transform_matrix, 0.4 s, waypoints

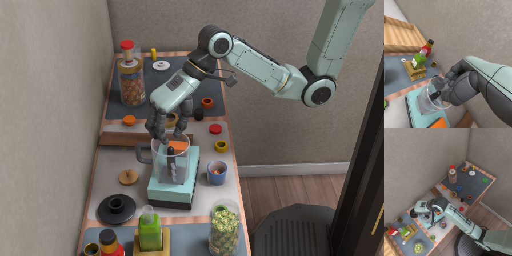R 514 238 222, 9 7 -99, 76 64 12, 23, tips 20 35 148, 31 77 150, 8 78 150, -13 48 80. Base. Camera 337 1094 967, 11 -76 -64, -99 -13 -1
matrix: -0.640 0.762 0.093 0.514 0.768 0.636 0.075 0.238 -0.002 0.119 -0.993 0.222; gripper: 0.023; thumb: 0.020 0.035 0.148; index: 0.031 0.077 0.150; middle: 0.008 0.078 0.150; ring: -0.013 0.048 0.080
base: 0.000 0.000 0.000

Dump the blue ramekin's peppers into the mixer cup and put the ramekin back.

matrix: -0.627 0.774 0.092 0.513 0.779 0.623 0.073 0.237 -0.001 0.117 -0.993 0.225; gripper: 0.027; thumb: 0.020 0.032 0.148; index: 0.031 0.081 0.150; middle: 0.008 0.081 0.150
